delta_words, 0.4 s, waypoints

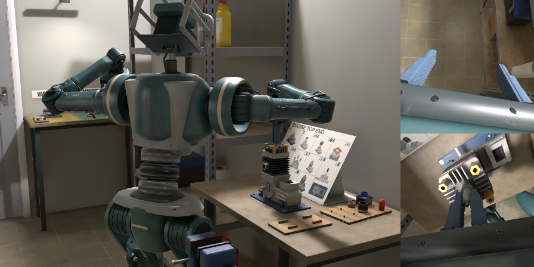R 299 364 1785, 1 100 0, 16 0 -99, 11. L -378 190 2025, -17 74 65, 97 0 25, 95. Base. Camera 612, 0 18 98, 100 1 0

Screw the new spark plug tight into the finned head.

R cw 9 close 11 L right 0 B500500500
